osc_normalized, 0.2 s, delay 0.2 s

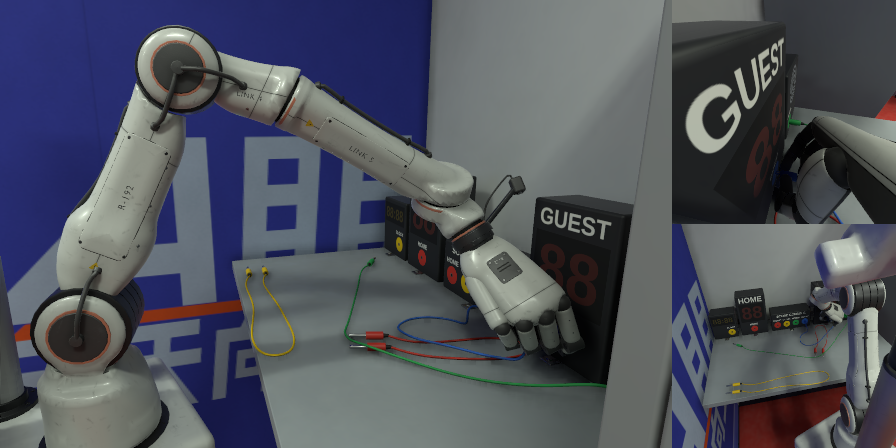R 637 -350 33, 53 -8 -85, -39 -91 -16, 0, tips 19 52 154, 26 79 158, 9 64 89, -14 61 79, -32 59 72. Base. Camera -2 -652 363, 58 79 -22, 80 -59 0

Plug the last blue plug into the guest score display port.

[0.000, 0.000, 0.000, 0.000, 0.000, 0.000, 1.00, 0.000, 0.000, 0.000, 0.000, 0.000, 0.000, 0.000, 0.000, 0.000, 0.000, 0.000, 0.000, 0.000, 0.000, 0.000, 0.000, 0.000, 0.000]
